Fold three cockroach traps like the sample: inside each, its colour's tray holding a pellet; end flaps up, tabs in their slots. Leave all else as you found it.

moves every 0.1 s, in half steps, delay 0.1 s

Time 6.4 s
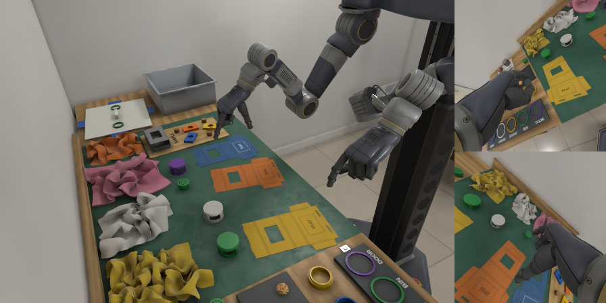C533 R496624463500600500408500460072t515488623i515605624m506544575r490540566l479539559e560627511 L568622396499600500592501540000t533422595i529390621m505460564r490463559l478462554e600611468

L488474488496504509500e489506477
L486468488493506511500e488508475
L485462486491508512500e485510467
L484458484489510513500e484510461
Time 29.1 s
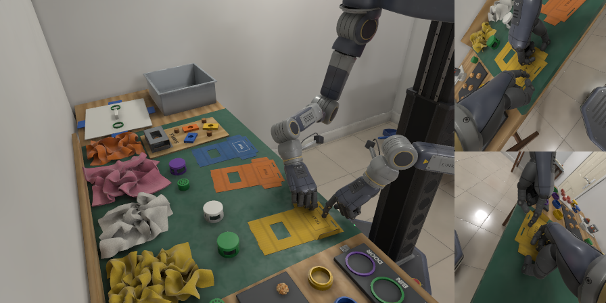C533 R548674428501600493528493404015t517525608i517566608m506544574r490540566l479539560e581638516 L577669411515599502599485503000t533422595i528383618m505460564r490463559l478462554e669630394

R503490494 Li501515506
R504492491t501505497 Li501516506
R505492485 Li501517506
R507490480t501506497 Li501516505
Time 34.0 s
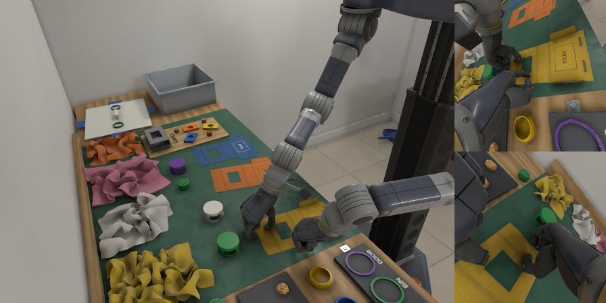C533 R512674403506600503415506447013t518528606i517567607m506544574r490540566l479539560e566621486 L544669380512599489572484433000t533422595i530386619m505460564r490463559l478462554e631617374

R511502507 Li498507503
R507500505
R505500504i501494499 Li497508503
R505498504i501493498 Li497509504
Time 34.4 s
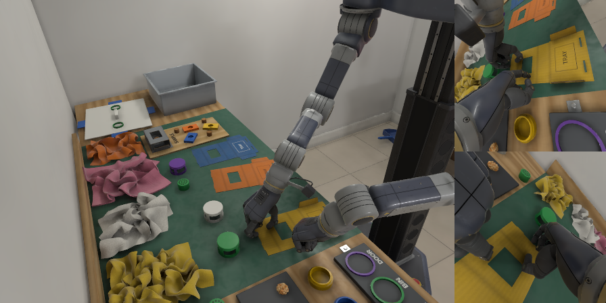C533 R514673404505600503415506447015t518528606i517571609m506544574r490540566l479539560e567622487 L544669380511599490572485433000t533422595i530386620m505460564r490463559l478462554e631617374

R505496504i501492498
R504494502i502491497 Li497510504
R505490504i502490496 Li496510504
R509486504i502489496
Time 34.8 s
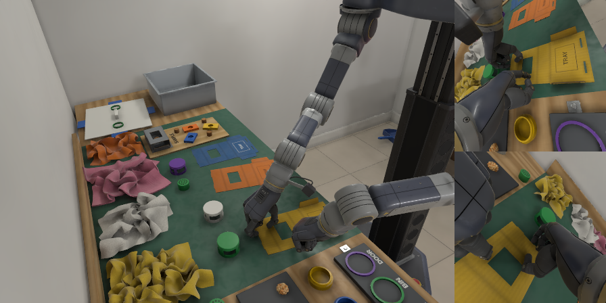C533 R514673404506600503415507447015t518527606i516571610m506544574r490540566l479539560e567622487 L544669381511599490572485433000t533422595i530387620m505460564r490463559l478462554e631617374

R515484505i502489495
R520482507i502488495
R528486509 Li496509503
R536494514i502488495e506514518
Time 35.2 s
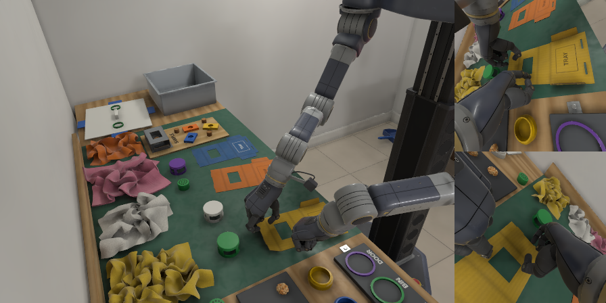C533 R515668405505600503415506448014t518528606i517570609m506544574r490540566l479539560e568623488 L544669381511599490572485432000t533422595i530388621m505460564r490463559l478462554e631617374

R541506518i502490497
R538514522i501494499 Li496510503
R529518522i500499502 Li496511503
R523520519i499502503 Li496512504
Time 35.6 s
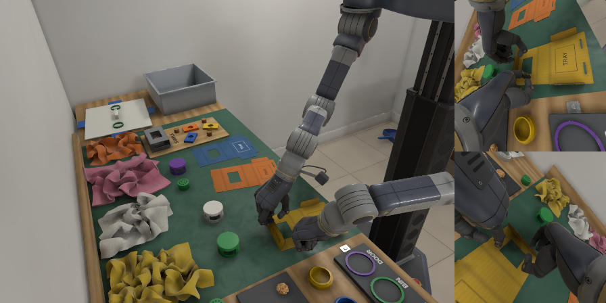C533 R523667407505600503415506447008t518528606i519558603m506544574r490540566l479539560e570626492 L544669381511599490572485433000t533422595i529387620m505460564r490463559l478462554e631617374

R520526514i499504503 Li496513504
R515526510i499505503 Li496513504
R505500504i498506503 Li497514504
R494468501i498507503 L504524500
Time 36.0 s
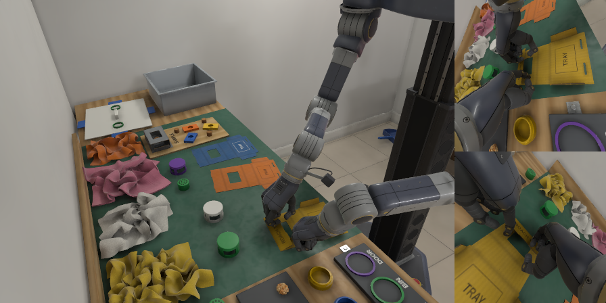C533 R527672410506600503415507447009t518528606i519560605m506544574r490540566l479539560e573630496 L544669381511599490572485432000t533422595i529388620m505460564r490463559l478462554e630617374

R486446499 L497504506
R486442504500498500500i499504502 L491484512i497514504
R489460529500488500500i500501500 L492470510
R496484560498478501500 L498458508i500500501
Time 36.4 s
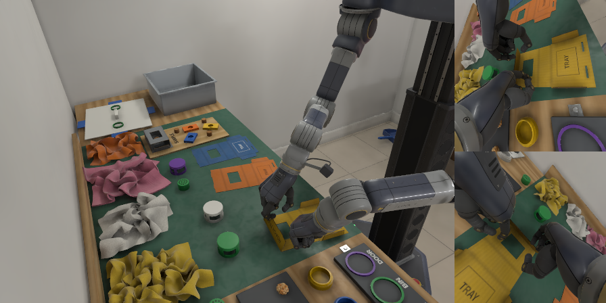C533 R525662410506600503416507447013t518528606i517567608m506544574r490540566l479539560e571628495 L543667382515598487572481433000t533422595i526399624m505460564r490463559l478462554e628616373

R498496587497468502500i500499499 L504446511496494498500i502491498e494478485
R495498603494460501500 L503440521497488499500i503489497
R493500606494456501500 L502456559499482498500i502492497
R492502605497456502500 L501478597500476500500
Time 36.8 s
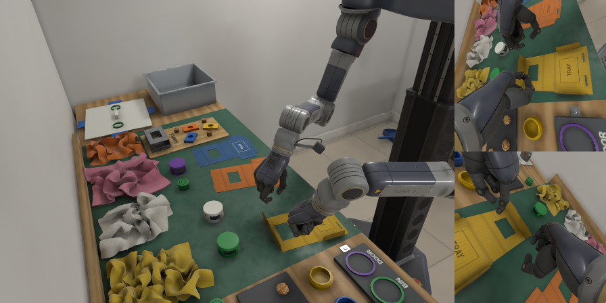C533 R524660427504600502430504429013t518527606i517567608m506544574r490540566l479539560e576635509 L543656385517597485574478437000t533422595i527395623m505460564r490463559l478462554e627613371

R492502605497456502500 L502494617500476500500
R493502606495456503500 L503498624500476500500e478520527
R493502606497456502500 L504500625500476500500e471518529
R493500604497456502500 L505500623500474500500e464518533
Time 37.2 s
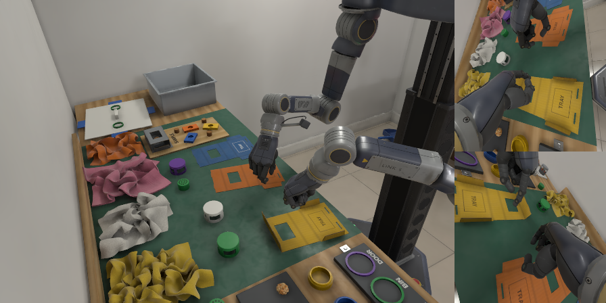C533 R522660450502600499457500410013t518527606i517567608m506544574r490540566l479539560e585639520 L543654408519597488584477451000t533422595i528391621m505460564r490463559l478462554e625617376

R493500604497456502500 L505502623500474500500e456514540
R492502605497456502500 L505500623500476500500
R492502605496456500500 L505500623502476499500
R492502602496456500500 L504500621502474499500
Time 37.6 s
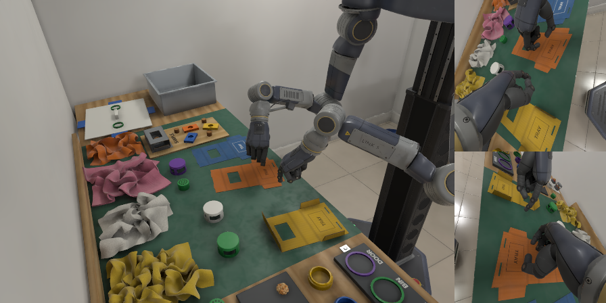C533 R520660473500600496488496401013t518527606i517567608m506544574r490540566l479539560e586640524 L544654435521597492592477468000t533422595i528391621m505460564r490463559l478462554e616620384

R494512580498462501500 L503502616500474500500
R496520553498472501500 L504502609501476502500e442494559
R500514528500484500500 L505510583501480502500
L504520554500484500500
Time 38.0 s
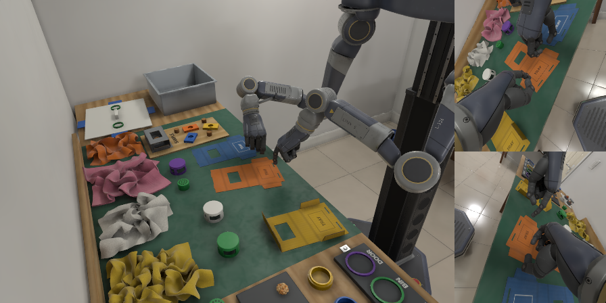C533 R519663490501600492516492402013t518527606i517567608m506544574r490540566l479539560e582638528 L544654461522597496596477485000t533422595i528391621m505460564r490463559l478462554e603621398

L504514526
L504504507501498502500
hold
hold
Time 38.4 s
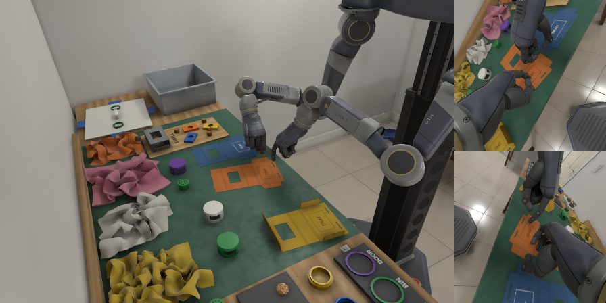C533 R519663491501600493518492402013t518527606i517567608m506544574r490540566l479539560e581638528 L545657469522597498597477493000t533422595i528391621m505460564r490463559l478462554e600621403

R502500499
hold
R503500498
R503500498 L502498496
hold
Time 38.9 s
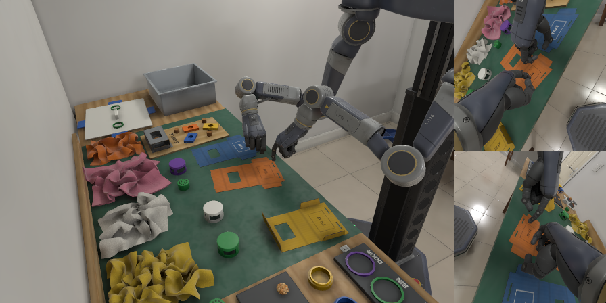C533 R519664491501600493518493402013t518527606i517567608m506544574r490540566l479539560e581638528 L545657469522597498597478492000t533422595i528391621m505460564r490463559l478462554e600621403

R502500499
hold
hold
L503516501
L502534499
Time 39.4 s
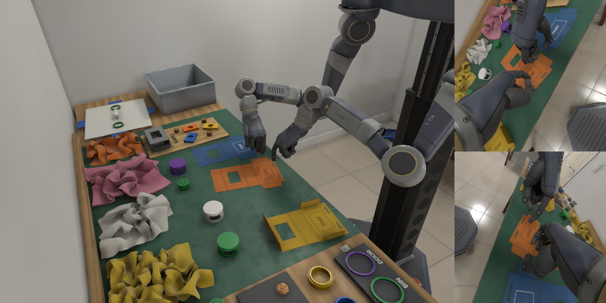C533 R519664491501600493518493402013t518527606i517567608m506544574r490540566l479539560e581638528 L545657468522598498597478492000t533422595i528391621m505460564r490463559l478462554e600621403

L503540498
L503538498
L503534498
L505528497
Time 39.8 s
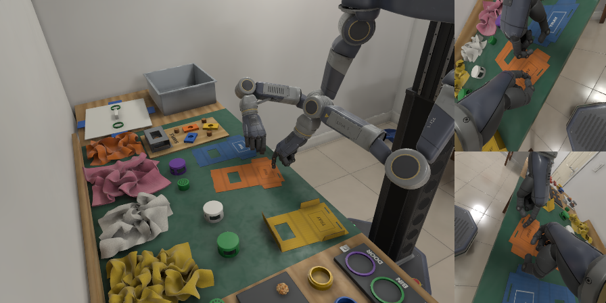C533 R519664491501600493518493402013t518527606i517567608m506544574r490540566l479539560e581638528 L545666468522597498597478492000t533422595i528391621m505460564r490463559l478462554e603624403

L510520497
R503500498 L514518496501498497500
R508500498 L519516496
R515500498 L525514495i500502501e508504493
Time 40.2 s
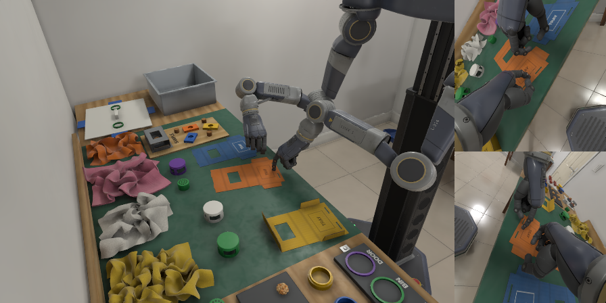C533 R520664491501600493518493402013t518527606i517567608m506544574r490540566l479539560e581638528 L546668468520598500598480493000t533422595i529387620m505460564r490463559l478462554e607626403

R518500499 L531512493i500503502
R518498499 L532510495i499509504
R512498497 L524508497
R506498499 L512506497
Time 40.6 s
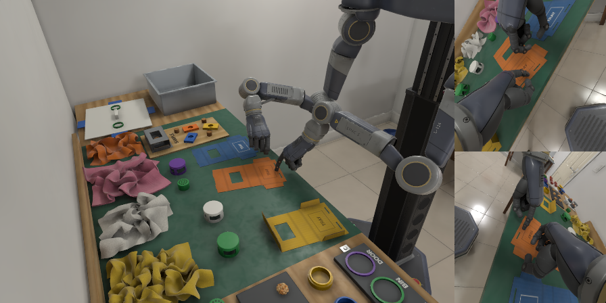C533 R523664490501600493518493402013t518527606i517567608m506544574r490540566l479539560e584639527 L551668467519598500598481493000t533422595i530381618m505460564r490463559l478462554e610628401

L503496498i499512505
L500482500i499510504
L500476500i498511504
L502474499i499502501
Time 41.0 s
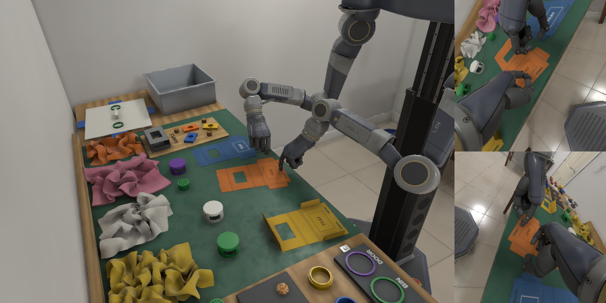C533 R523664490501600493518493402013t518527606i517567608m506544574r490540566l479539560e584640527 L551666467522598499597478493000t533422595i529393622m505460564r490463559l478462554e609627401

Li500498499
L503494501i501495498
hold
hold
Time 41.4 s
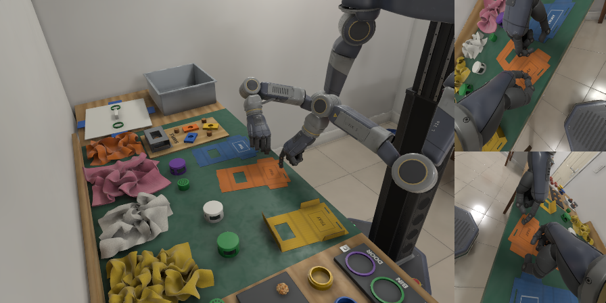C533 R523664490501600493518493402013t518527606i517567608m506544574r490540566l479539560e584640527 L551663467523597499597477493000t533422595i529391622m505460564r490463559l478462554e607626402

R505514497 L499506498500502500500
R509530495 L498516497500504500500
R511536496500502500500 L502524496
R510534497 L508526498
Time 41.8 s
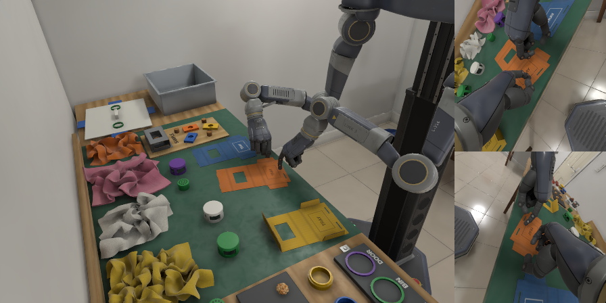C533 R524668490502600493518493402013t518527606i517567608m506544574r490540566l479539560e586640527 L550666467523597498597477491000t533422595i529390621m505460564r490463559l478462554e608626401

R506528499 L514528496
R504522500 L518534494
R499514498 L513534495497500495500
R498510497 Li500502501
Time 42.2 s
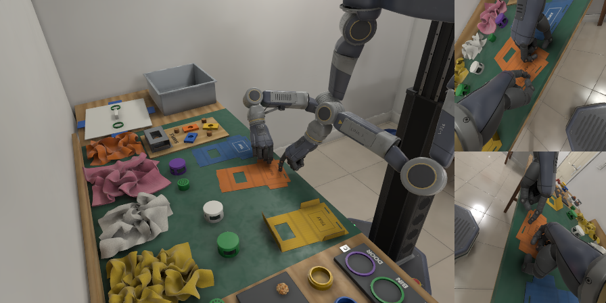C533 R525674489501600493517493402013t518527606i517567608m506544574r490540566l479539560e589640527 L552668466518598500598482491000t533422595i529386619m505460564r490463559l478462554e612629401

R498506492
R499506487 Li500503502
R502506483 L505526497i500504502
R503504482500500500500t499501500 Li500505502
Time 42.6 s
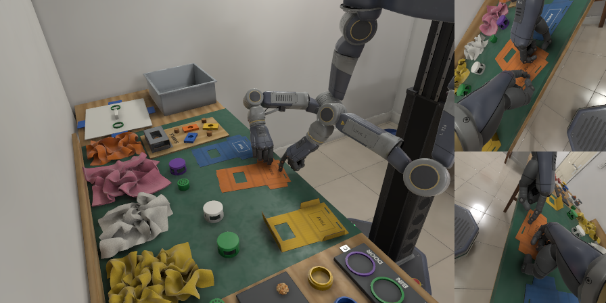C533 R525674488501600493517493402014t518526606i517567608m506544574r490540566l479539560e589640527 L552669466516599500598484491000t533422595i529386620m505460564r490463559l478462554e614629401

R502504483 Li500507503
R503500485t498503499 Li501507503
R504500486t498504499
R504498491t499505498 Li502509504
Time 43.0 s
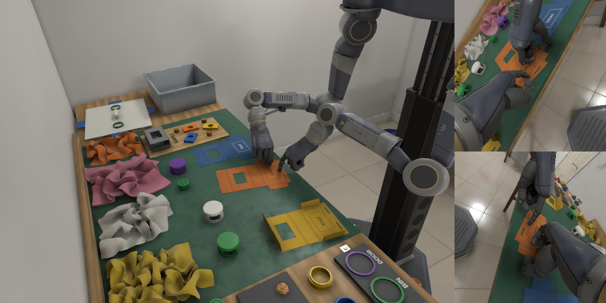C533 R525674487501600493517493402016t517524608i517567608m506544574r490540566l479539560e589641526 L551669466516599500598484491000t533422595i528385619m505460564r490463559l478462554e614630401

R503496494 Li502510504
R501494495t500507497 Li502511504
R502490492 Li502511504
R503488489t501508496 Li502512505
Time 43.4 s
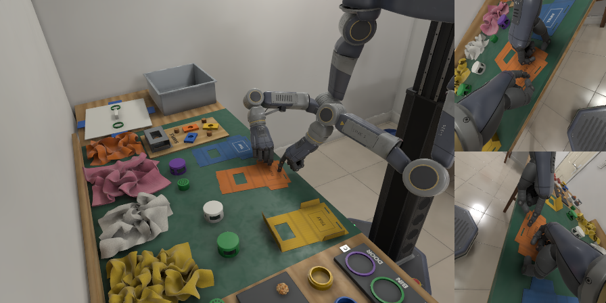C533 R525673487501600493517493402017t516524608i517567608m506544574r490540566l479539560e589641526 L551669466516599500598485492000t533422595i528385620m505460564r490463559l478462554e614630401

R504488484t501509496 Li502513505
R506490475t501510495
R509494467
R509502464t501511495 Li502513504
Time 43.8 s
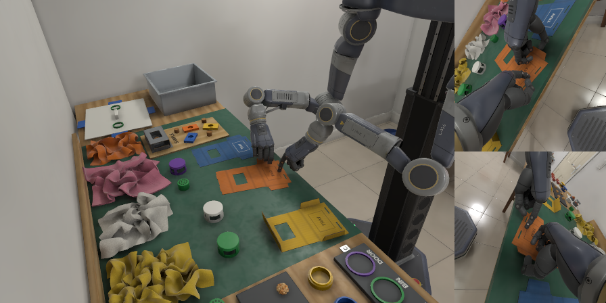C533 R525670485500600493516493402016t517525605i517567608m506544574r490540566l479539560e588640526 L551669466515599499598485492000t533422595i528386620m505460564r490463559l478462554e614629401

R508514470
R503516482 Li502514504
R501512490t500500501 Li501515505
R502510496t500497502 Li500517505
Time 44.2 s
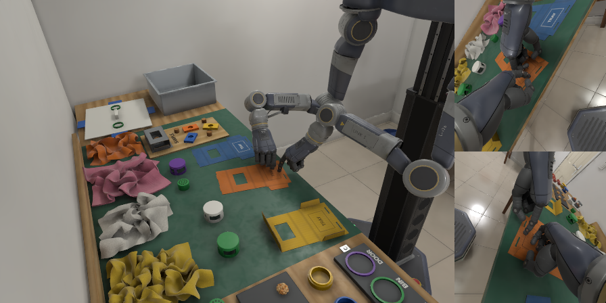C533 R527672479501600493517493402006t518535602i517567608m506544574r490540566l479539560e589641525 L551669466515599500598485492000t533422595i530386620m505460564r490463559l478462554e614630401

R501498502 Li500518505
R499482505t500496503 L510522501i499519505
R498472508t500497503 L501502502i499519505e466480501
R499470503t500496503 L492482502i499519505
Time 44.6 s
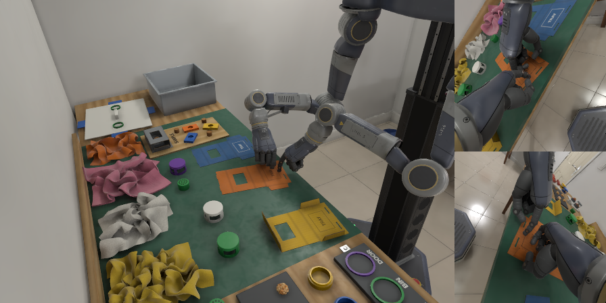C533 R526671479501600493517493402009t518531604i517567608m506544574r490540566l479539560e589641525 L550668466516599500598484492000t533422595i530389621m505460564r490463559l478462554e614629401

R498474473503494501500t500496503 L492470502i499515503
R498480441508488502500t500497501 L498464501i499498500
R499488427511484503500 L504478500i499490498
R501494423511480503500 L505494501i500488498
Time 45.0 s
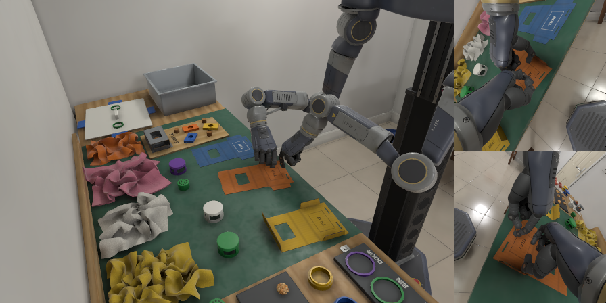C533 R525666472501600497523497403013t518527607i517567608m506544574r490540566l479539560e584639525 L549662466522598498597478491000t533422595i529404625m505460564r490463559l478462554e607625401

R507502424510478506500 L506504503i500489497
R513510427510480506500
R515516435509484504500 L505502501
R515514447506486503500
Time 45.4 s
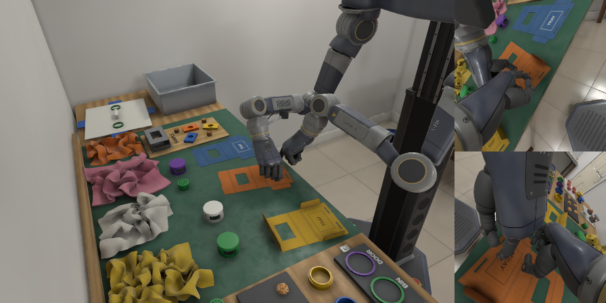C533 R527667456498600506538506408013t518527607i517567608m506544574r490540566l479539560e574636520 L550663467522597498597477491000t533422595i528391622m505460564r490463559l478462554e606625401

R511508471
hold
R500500500500500500500 L501500502
hold
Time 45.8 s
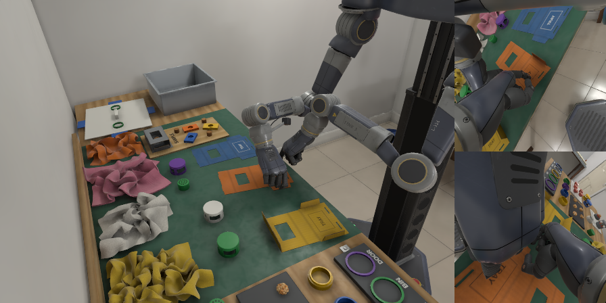C533 R528669450496600508542509410013t518527607i517567608m506544574r490540566l479539560e571634517 L550663467522597498597477491000t533422595i528391621m505460564r490463559l478462554e607625401

hold
R511510496500498500500 L509510495500498500500
R518520492498496501500 L514520492500496500500
R515522494 L515526494500496500500
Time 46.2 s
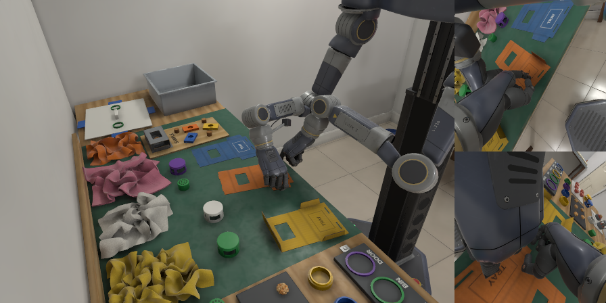C533 R529670449496600508543509410013t518527607i517567608m506544574r490540566l479539560e571634517 L551665466523597498597477492000t533422595i528391621m505460564r490463559l478462554e607626401

R506520499500498500500 L512526497
R501516502 L512528497
R499510503 L516536495e520510495
R498506508 L514534496
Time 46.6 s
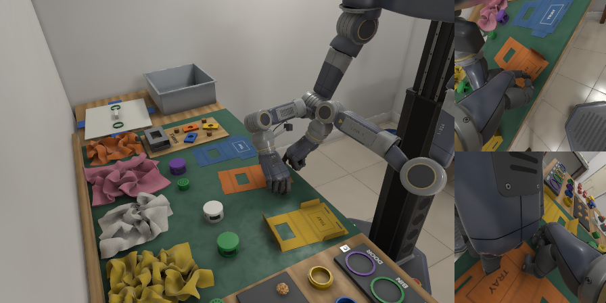C533 R530674449496600507544508411013t518527607i517567607m506544574r490540566l479539560e572635517 L553668466519598499598481493000t533422595i528388620m505460564r490463559l478462554e612628401

R496506514 Li501503501
R495506519 Li501504502
R493504520 L503528498496500486500
R495502515i500499501 Li501504502
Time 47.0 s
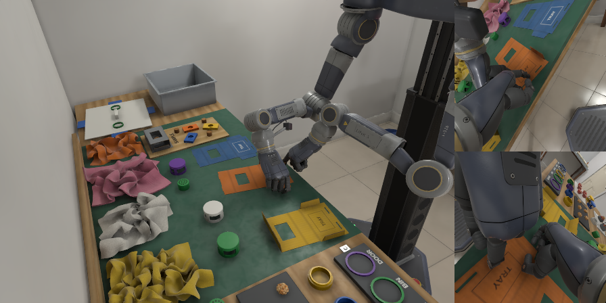C533 R530674451496600507544508411014t518527607i517568607m506544574r490540566l479539560e573635517 L554669465516599500598484493000t533422595i529386620m505460564r490463559l478462554e615630400

R498500508 Li501506503
R497498506i501496500 Li500507503
R497498506 Li500508503
R497496506i501494499 Li500507503
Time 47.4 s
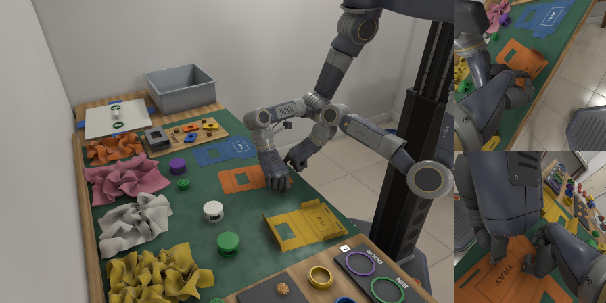C533 R530673452496600507544508411015t518527607i517570609m506544574r490540566l479539560e573635518 L554669465515599501599485493000t533422595i529387620m505460564r490463559l478462554e616630400

R499494505 Li500507503
R497492506i501493498 Li500508503
R496490509i501492497 Li500506502
R496490516
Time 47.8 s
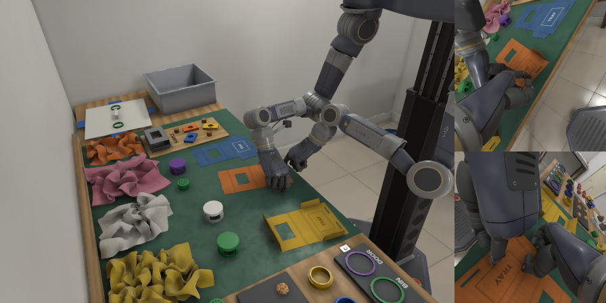C533 R530672452496600508544509411015t518527607i517570610m506544574r490540566l479539560e573635518 L553669465515599501599485493000t533422595i529388621m505460564r490463559l478462554e616630400

R494492522i502491496 Li500507502
R494496529i502491495 Li499509503
R492502535i502490495 Li498510503
R496512533i502490496 Li497511504
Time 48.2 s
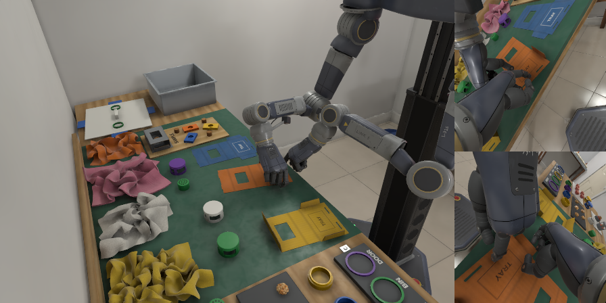C533 R529670454496600507544508411014t518527607i517569607m506544574r490540566l479539560e573635519 L553669465515599501599485493000t533422595i532387620m505460564r490463559l478462554e616630400

R496520525i501493499 Li496512504
R497520515
R498514508i500501502 Li497512504
R498498501i499503502 Li497512504
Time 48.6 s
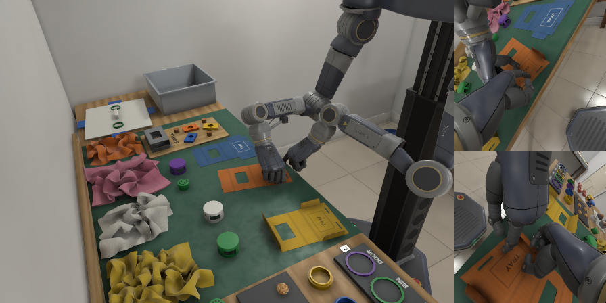C533 R528673459496600507544508411009t518527607i519559603m506544574r490540566l479539560e575636520 L553669466515599501599485493000t533422595i530388620m505460564r490463559l478462554e616630400

R500482496i499504503 L507522496
R500472493i498505504 L497504495
R498470492500504500500i499505503 L486482496i496513505
R482468492500518500500 L489468497i496512504
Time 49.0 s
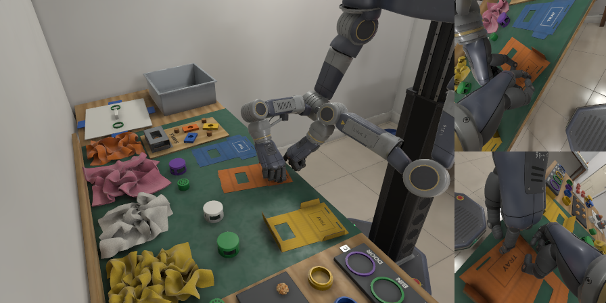C533 R528669458496600508544509411012t517527607i518564608m506544574r490540566l479539560e574636520 L552668465518598500598482493000t533422595i529393622m505460564r490463559l478462554e614629400

R463468492500534500500i500502500 L495462499i499500500
R452474493498550501500 L486466488498510497500i502492498
R448484498498560501500 L470472476499520498500i502490497
R445494502500564500500 L454482465500530500500e478468471
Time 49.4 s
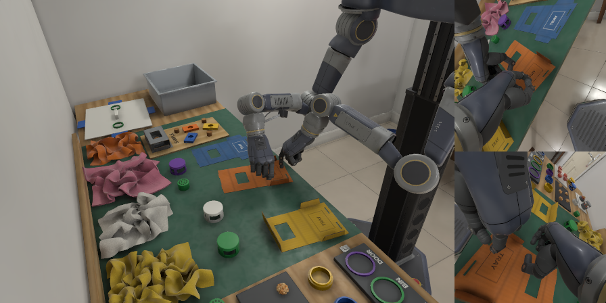C533 R519663457499600508516508402013t518527607i517567608m506544574r490540566l479539560e571635519 L548660463522598497597478488000t533422595i528395623m505460564r490463559l478462554e608625400

R444500503500566500500 L446494460500536500500e479468468
R443504506499566503500 L444500456500538500500e482470473
R445506509499566503500 L445500458500540500500e482470481
R445506509498566501500 L446500460501540502500e479470484
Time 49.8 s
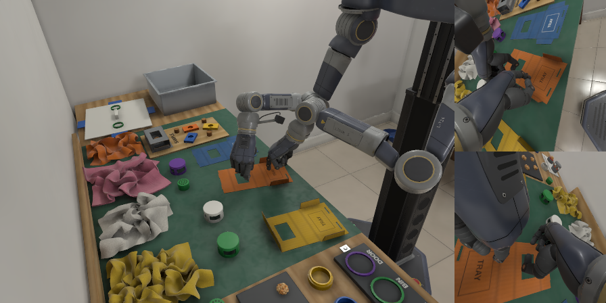C533 R506663458503600507466508406013t518527607i517567608m506544574r490540566l479539560e572635518 L536659454521597491590477463000t533422595i528390622m505460564r490463559l478462554e603619394

R447508508498566501500 L446502460501540502500
R445508509501566502500 L445502458500538500500
R445506509501564502500 L446500460500538500500
R447508508498554501500 L451500464501534502500
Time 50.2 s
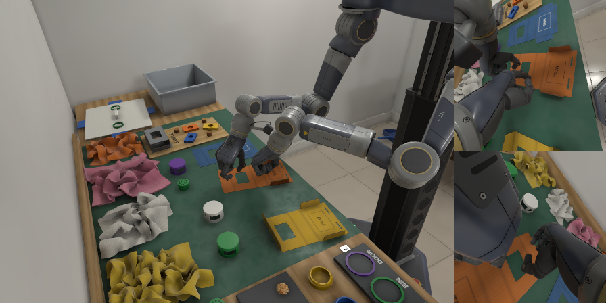C533 R494665460506600505425508434013t518527607i517567608m506544574r490540566l479539560e572635516 L524659445518597486575477438000t533422595i528390622m505460564r490463559l478462554e597612392

R451506508498542501500 L458500469501526502500
R471504506501524502500 L477500481499514503500
R491500501501508502500
hold
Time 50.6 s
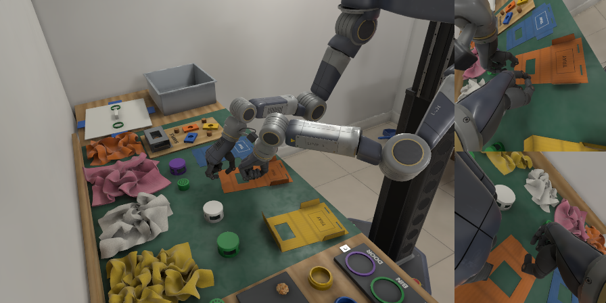C533 R485667461507600503411507456013t518527607i517567608m506544574r490540566l479539560e568632513 L516660440515597483564478427000t533422595i528390622m505460564r490463559l478462554e592607393

hold
hold
hold
R501520509500502500500 L493522511500502500500
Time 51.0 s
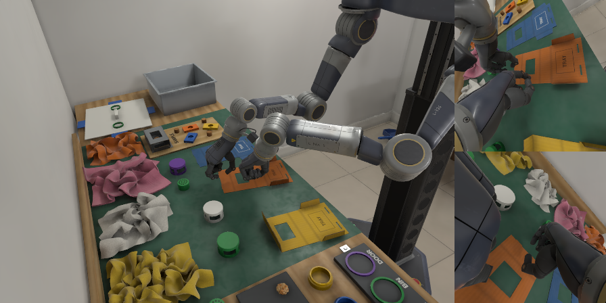C533 R485666461506600503410507456013t518527607i517567608m506544574r490540566l479539560e568632513 L516660440514598483564478427000t533422595i528390622m505460564r490463559l478462554e593607393

R502538515 L486544520
R503536512 L493544516500502500500
R501524506 L503532501
R503514501 L509528492
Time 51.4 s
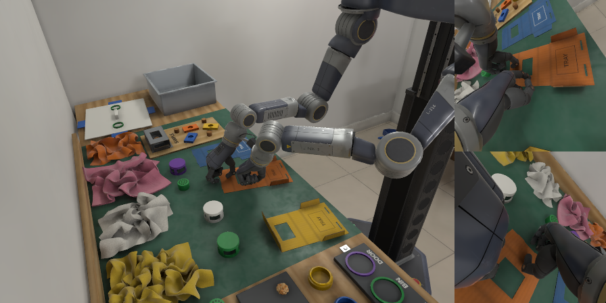C533 R485673463506600503410507457013t518527607i517567608m506544574r490540566l479539560e570633514 L514667443514598483563478426000t533422595i528391622m505460564r490463559l478462554e591608398

R504510500 L515536489
R507508500 L513536490495500496500
R511506503 Li500503501
R516506504
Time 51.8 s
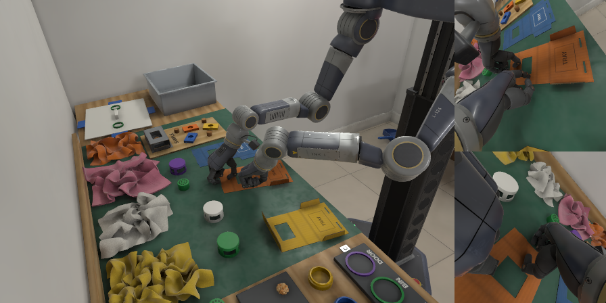C533 R486674463505600503410506457013t518527607i517567608m506544574r490540566l479539560e571634514 L515668441511599487564483425000t533422595i529386619m505460564r490463559l478462554e594611396

R516504504
R514504504i500497500
R508502502501500497500 Li499505502
R506500503i501493498 Li498505502
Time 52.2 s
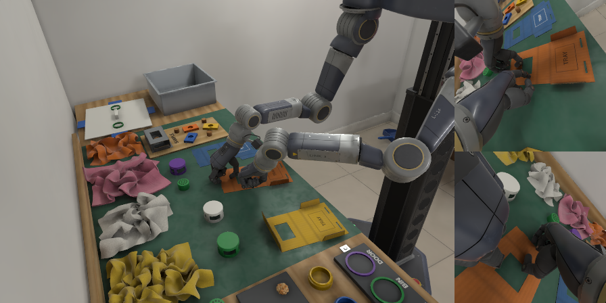C533 R488673463505600503410506457016t518527607i516572609m506544574r490540566l479539560e573635515 L514669441510599488564485425000t533422595i530387620m505460564r490463559l478462554e594611396

R505498501i501492498
R505498501i502491497 Li498505503
R505494501i502490496e497500506 Li498505503
R508490502i502489496 Li497506503e484488509
